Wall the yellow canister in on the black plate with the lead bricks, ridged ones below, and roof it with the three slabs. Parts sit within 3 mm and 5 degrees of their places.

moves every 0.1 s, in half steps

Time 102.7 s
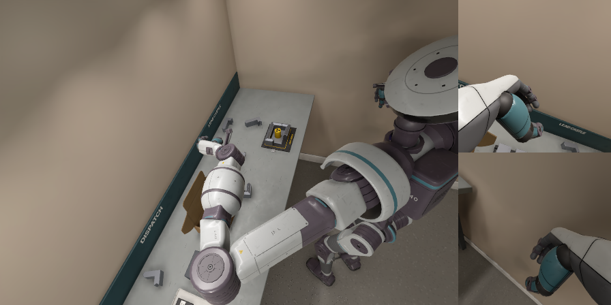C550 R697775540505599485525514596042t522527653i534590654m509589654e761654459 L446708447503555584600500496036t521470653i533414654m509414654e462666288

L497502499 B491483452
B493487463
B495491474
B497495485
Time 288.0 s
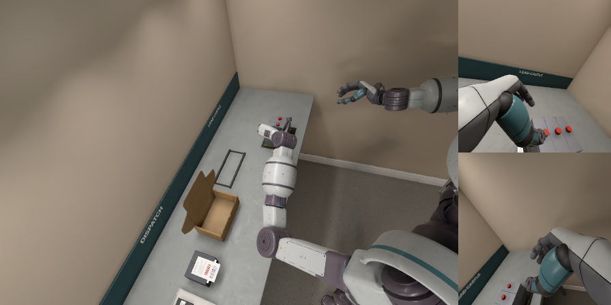C550 R607710491421555527532500595043t522526653i534590654m509589655e750669419 L517740483528564572593499464040t521484653i521401655m509445593e504746328

hold
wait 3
L501502502
hold
hold
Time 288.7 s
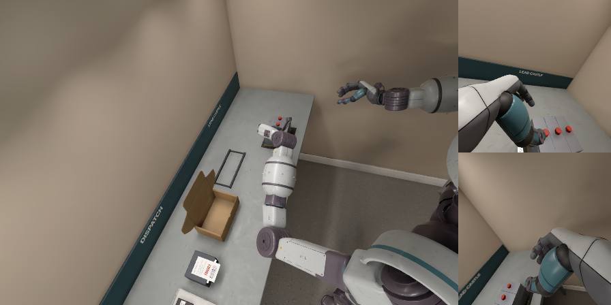C550 R607709491421555527532500595043t522526653i534590654m509589655e750669419 L517740483528564572593499464040t521484653i521401655m509445593e504745328

hold
hold
hold
hold
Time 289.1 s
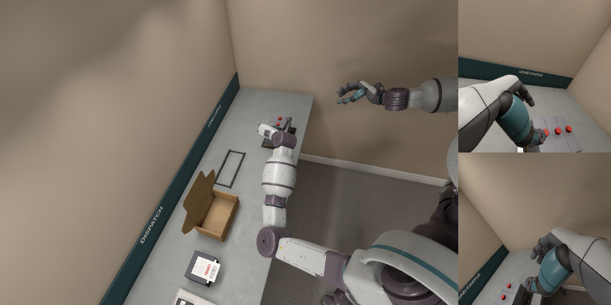C550 R607710491421555527532500595043t522526653i534590654m509589655e750669419 L517740483528564572593499464040t521484653i521401655m509445593e504745328

hold
hold
hold
hold
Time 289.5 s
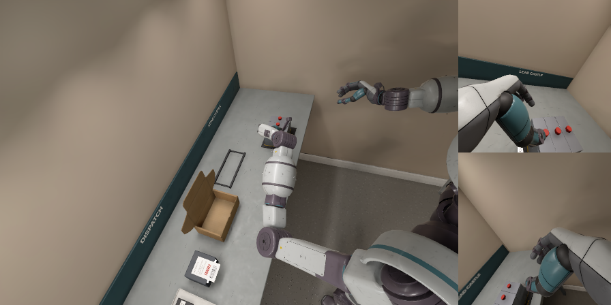C550 R607710491421555527532500595043t522526653i534590654m509589655e750669419 L517741483528564572593499464040t521484653i521401655m509445593e504745328

done
